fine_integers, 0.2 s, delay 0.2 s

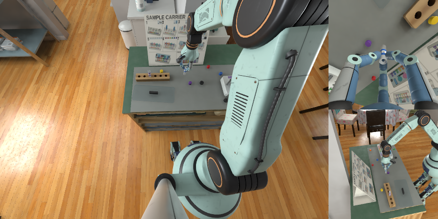R 513 49 952, 0 0 -100, 98 19 0, 11, tips 0 -14 146, 12 7 146, -11 6 146. Base. Camera 29 207 1493, 36 -2 -93, -4 -100 0
51265,4889,95231,-19992,-24218,5,1055,0,-1400,14627,1168,692,14599,-1055,623,14615,0,0,0

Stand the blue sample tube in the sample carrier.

50062,-5064,95244,-20014,-24237,98,0,0,-693,14286,274,160,14076,-95,88,14071,8,-5,0
